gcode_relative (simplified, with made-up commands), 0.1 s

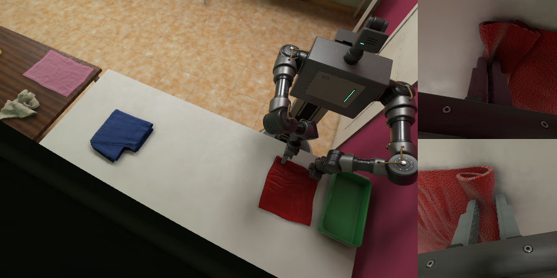R 397 -48 19, 36 0 -93, -93 0 -36, 21. L 399 116 31, -21 0 -98, 98 0 -21, 4. Base. Camera 1048 -227 1272, -41 -20 -89, -45 90 1

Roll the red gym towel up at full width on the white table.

T1 G91 G1 X-0.1 Y0.2 Z0.3 A0.0 B-0.2 C0.0 S12.5
T2 G91 G1 X0.0 Y0.0 Z0.0 A0.0 B0.0 C0.0 S2.0
